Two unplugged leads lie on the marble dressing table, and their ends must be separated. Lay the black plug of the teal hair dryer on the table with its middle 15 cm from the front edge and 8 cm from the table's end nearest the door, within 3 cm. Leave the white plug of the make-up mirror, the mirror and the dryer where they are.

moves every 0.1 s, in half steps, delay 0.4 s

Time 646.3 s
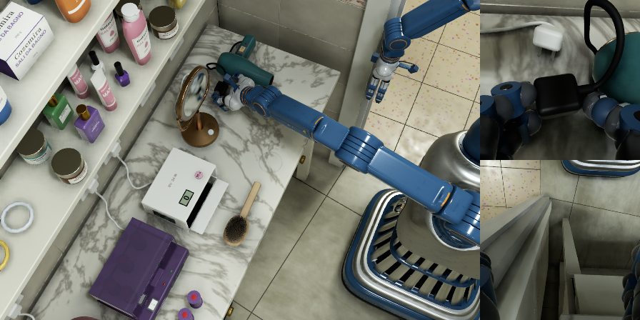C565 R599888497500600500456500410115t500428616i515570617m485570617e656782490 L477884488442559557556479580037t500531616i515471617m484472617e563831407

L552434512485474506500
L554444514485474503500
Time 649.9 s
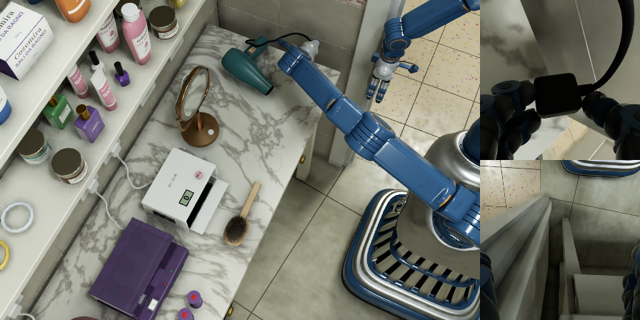C565 R599888497500600500456500410115t500428616i515570617m485570617e656782490 L540877510526576560557438554037t500531616i515471618m485471618e570825414

L502504499
hold
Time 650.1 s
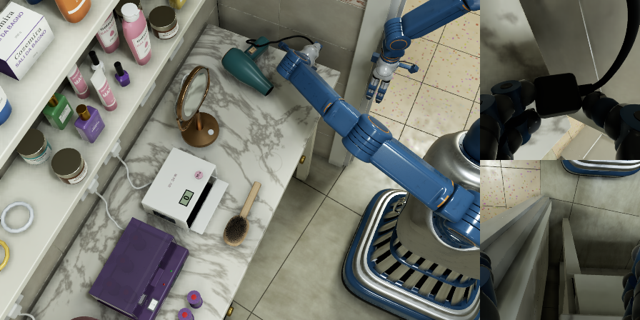C565 R599888497500600500456500410115t500428616i515570617m485570617e656782490 L542881510530574560556435552037t500531616i515471618m485471618e569829414

hold
L498498504500502507500
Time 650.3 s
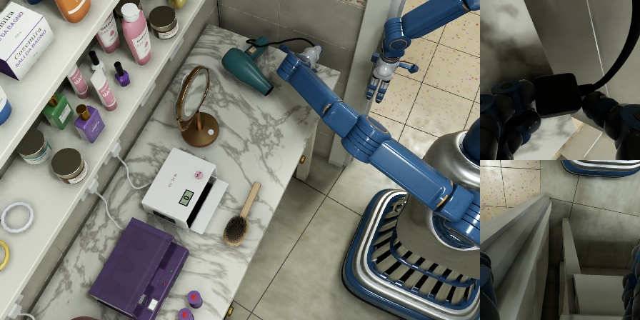C565 R599888497500600500456500410115t500428616i515570617m485570617e656782490 L542885511531574560556435551037t500531616i515471618m485471618e568831415

L495496511503506515500
L495494513504508519500
L493496515503510522500
